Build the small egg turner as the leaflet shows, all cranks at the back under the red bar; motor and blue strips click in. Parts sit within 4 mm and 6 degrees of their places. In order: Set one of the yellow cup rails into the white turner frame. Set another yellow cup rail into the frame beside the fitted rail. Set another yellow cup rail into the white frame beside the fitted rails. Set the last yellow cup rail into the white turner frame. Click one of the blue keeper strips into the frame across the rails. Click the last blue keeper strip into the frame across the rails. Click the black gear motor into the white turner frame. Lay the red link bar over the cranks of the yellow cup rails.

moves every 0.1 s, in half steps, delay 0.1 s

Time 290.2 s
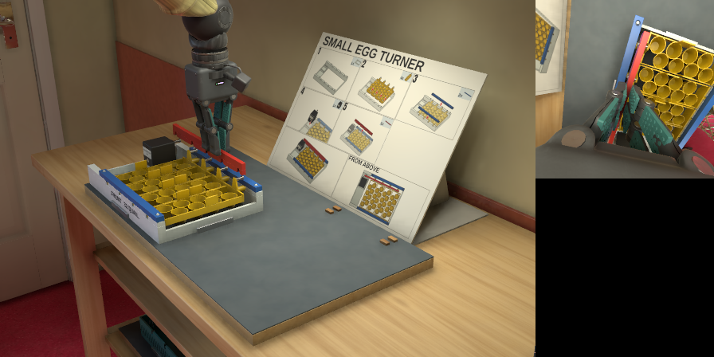C523 R476612554500600500417500444007e410487478

hold
hold
hold
hold
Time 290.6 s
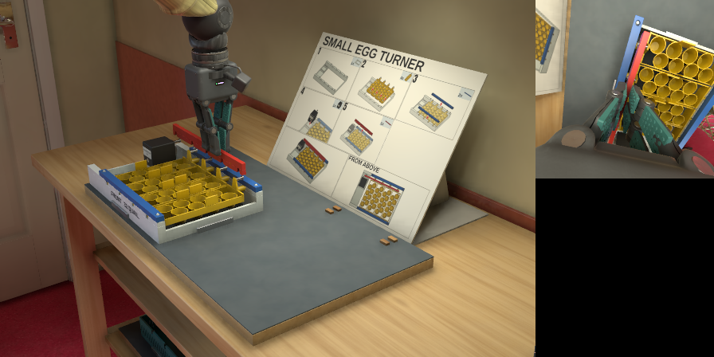C523 R476612554500600500417500444007e410487478

hold
hold
hold
hold
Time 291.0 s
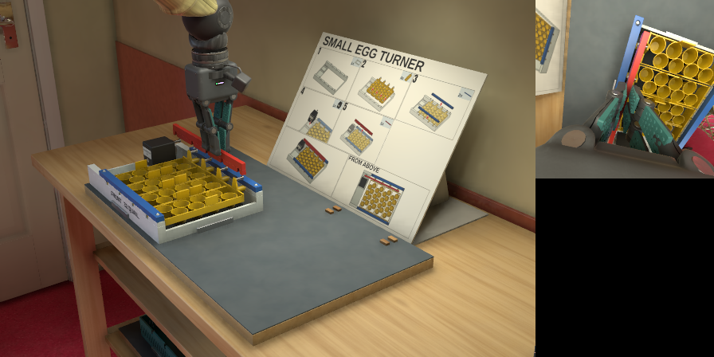C523 R476612554500600500417500444007e410487478

hold
hold
hold
hold
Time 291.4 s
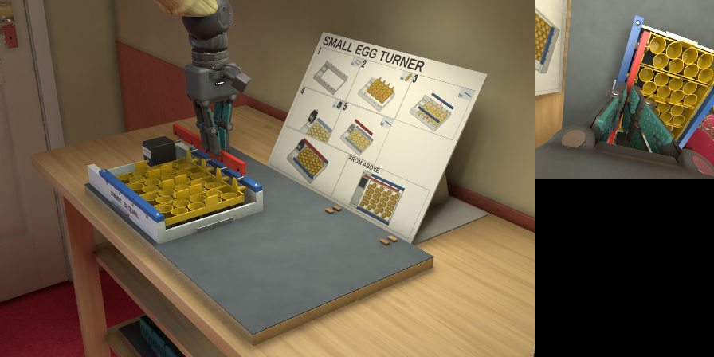C523 R476612554500600500417500444007e410487478

hold
hold
hold
hold
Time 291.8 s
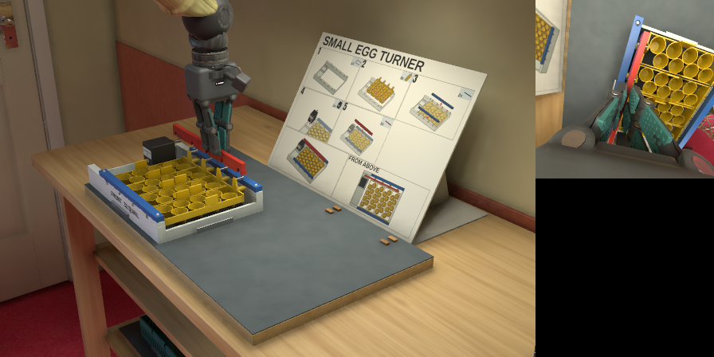C523 R476612554500600500417500444007e410487478

R495500497
R491502495
R491504495
R495508497
